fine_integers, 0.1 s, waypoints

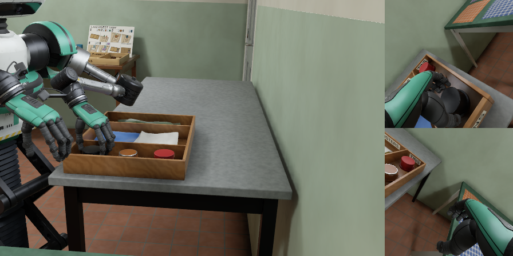R 443 -221 990, 1 1 -100, 94 33 1, 63, tips 15 8 125, 21 86 126, 3 86 125, -12 86 122, -27 88 109. L 363 28 894, 0 0 -100, -100 2 0, 68, tips 14 -5 124, 21 -88 125, 3 -88 126, -13 -86 122, -28 -89 109. Base. Camera 1070 -822 1325, -39 86 -32, 91 42 3
44287,-22051,98998,18150,25602,154,6304,1501,771,12459,2142,8563,12564,336,8588,12483,-1231,8556,12203,-2728,8751,10940,36322,2790,89427,21983,-22399,59,6782,1424,-519,12427,2143,-8831,12538,336,-8772,12577,-1287,-8591,12183,-2819,-8895,10936,0,0,0

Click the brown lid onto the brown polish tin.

44212,-22001,98940,17951,25732,139,6375,1546,710,12457,2138,8581,12563,340,8647,12484,-1234,8536,12202,-2717,8750,10940,36313,2792,89424,22058,-22413,27,6664,1499,-605,12423,2140,-8863,12532,438,-8766,12577,-1283,-8833,12167,-2785,-8988,10944,-2,11,-5
